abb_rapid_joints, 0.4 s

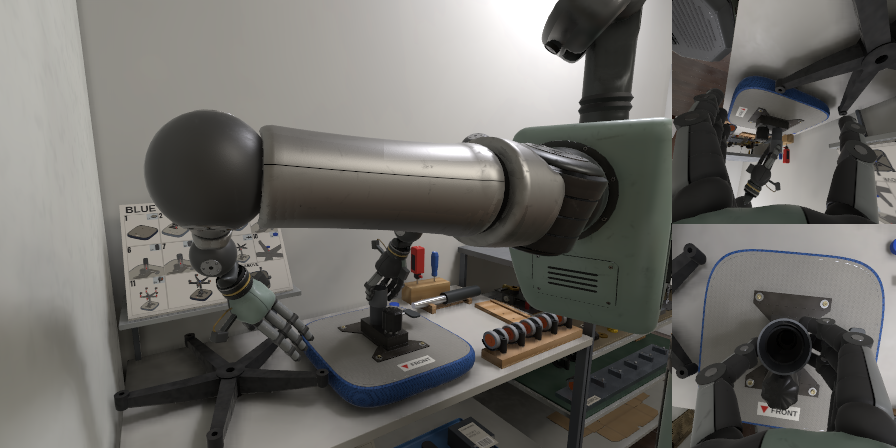R joints 104 23 -118 112 -66 -23 -86, 564 -105 190, 45 -4 -89, -13 -99 -2, 47, tips 0 -32 145, 23 25 146, 0 33 147, -23 28 146. L joints 109 67 -122 102 -51 28 -42, 522 291 223, 7 -54 -84, 99 13 0, 126, tips 0 76 145, 23 -74 147, 0 -74 147, -23 -74 147. Torso joints 628. Base. Camera -57 690 568, 69 -70 -17, -71 -70 -2
T_ROB_R: MoveAbsJ [104.4,22.9,-117.6,111.8,-66.0,-22.8,-85.6], vmax, fine, tool0;
T_ROB_R: g_MoveTo 46.9;
T_ROB_R: Set_thumb [0.0,-31.7,144.5];
T_ROB_R: Set_index [23.0,25.0,145.7];
T_ROB_R: Set_middle [0.0,32.9,146.7];
T_ROB_R: Set_ring [-23.0,27.7,145.9];
T_ROB_L: MoveAbsJ [109.4,67.1,-121.7,101.8,-51.1,28.2,-42.2], vmax, fine, tool0;
T_ROB_L: g_MoveTo 126.1;
T_ROB_L: Set_thumb [0.0,75.7,144.9];
T_ROB_L: Set_index [23.0,-74.0,146.6];
T_ROB_L: Set_middle [0.0,-74.0,146.6];
T_ROB_L: Set_ring [-23.0,-74.0,146.6];
Set_torso [628.5];
Set_base [0.0,0.0,0.0];

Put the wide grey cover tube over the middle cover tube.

T_ROB_R: MoveAbsJ [99.9,22.0,-119.7,109.2,-62.8,-26.5,-87.5], vmax, fine, tool0;
T_ROB_R: g_MoveTo 32.0;
T_ROB_R: Set_thumb [0.0,-8.4,137.9];
T_ROB_R: Set_index [23.0,15.8,143.4];
T_ROB_R: Set_middle [0.0,15.5,143.3];
T_ROB_R: Set_ring [-23.0,15.9,143.1];
T_ROB_L: MoveAbsJ [109.4,67.0,-121.7,101.7,-51.2,28.3,-42.2], vmax, fine, tool0;
Set_base [0.1,0.0,0.0];
